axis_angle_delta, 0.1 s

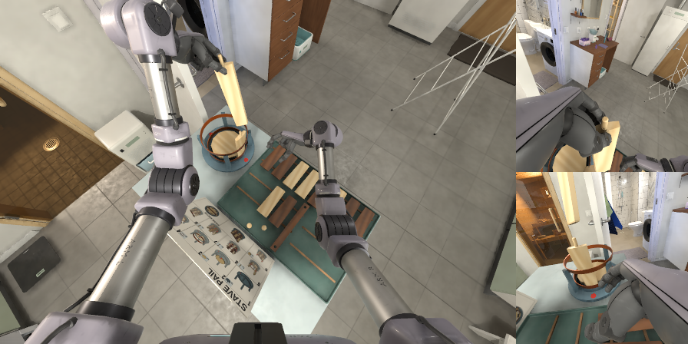R 571 -73 169, -41 58 -71, 84 54 -5, 65, tips 15 7 124, 24 87 125, 5 86 126, -11 40 66, -27 38 60. L 674 99 481, -15 -71 -69, -96 -5 26, 9, tips 15 -35 124, 22 -59 125, 5 -59 124, -12 -43 56, -28 -40 51. Base. Head 0 69. Camera 216 0 856, 36 0 -93, 0 -100 0

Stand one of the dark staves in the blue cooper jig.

right position: 0.1 -1.7 -4.0; rotation: -0.65 -0.72 0.26 15.4; gripper: 6.5; thumb: 0.0 0.1 0.0; index: 0.0 0.0 0.0; middle: 0.0 0.0 0.0; ring: 0.0 0.0 0.0; little: 0.0 0.0 0.0
left position: 3.4 4.4 -1.0; rotation: 0.22 0.08 0.97 20.1; gripper: 0.0; thumb: 0.3 -2.1 -0.8; index: -0.1 1.1 -0.4; middle: 0.0 1.0 -0.5; ring: 0.0 0.0 0.0; little: 0.0 0.0 0.0
base: 0.0 0.0 0.0
